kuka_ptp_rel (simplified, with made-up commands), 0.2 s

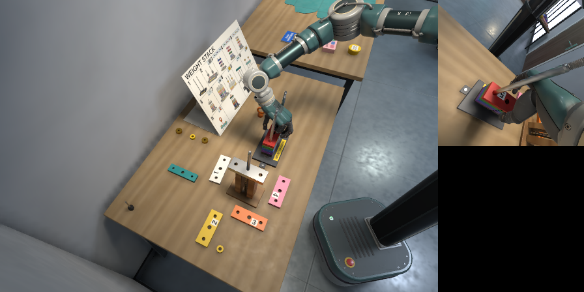R joints 66 54 -91 70 117 -87 -138, 465 -295 114, 7 12 -99, -81 58 1, 54, tips 15 3 124, 21 71 125, 4 72 125, -10 41 57, -21 38 54. Torso joints 766. Base. Camera 739 251 868, -6 -56 -82, -99 15 -4

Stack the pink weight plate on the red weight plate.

PTP_REL {A1 3.45, A2 2.67, A3 0.79, A4 4.47, A5 0.63, A6 -2.79, A7 3.43}
